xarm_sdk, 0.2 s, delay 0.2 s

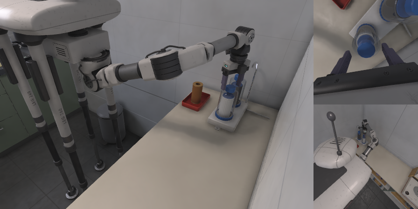R 737 340 215, 0 0 -100, 56 83 0, 78. Base. Camera 872 -501 658, -44 69 -58, 84 54 0
arm.set_servo_cartesian([736.9, 339.7, 214.8, -180.0, 0.0, 145.9])
arm.set_gripper_position(603)
base.move(0.0, 0.0, 0.0)

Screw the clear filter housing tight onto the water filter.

arm.set_servo_cartesian([700.8, 316.1, 277.6, -180.0, 0.0, 146.1])
arm.set_gripper_position(617)
base.move(-0.2, -0.2, 0.0)
